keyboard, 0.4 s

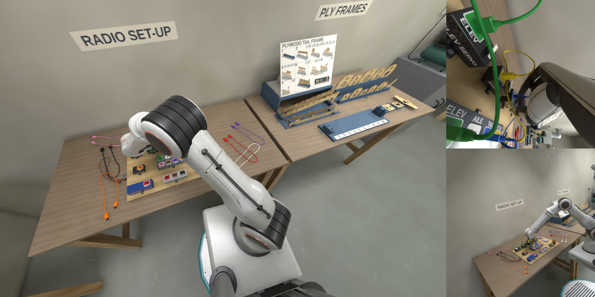R -233 658 563, 69 68 26, -23 -14 96, 0, tips 21 56 154, 27 78 157, 9 64 89, -14 61 79, -32 60 72. Base. Camera 714, 0 81 58, 100 0 0

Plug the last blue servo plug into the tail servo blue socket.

> a1 f2 k1 q6 l3
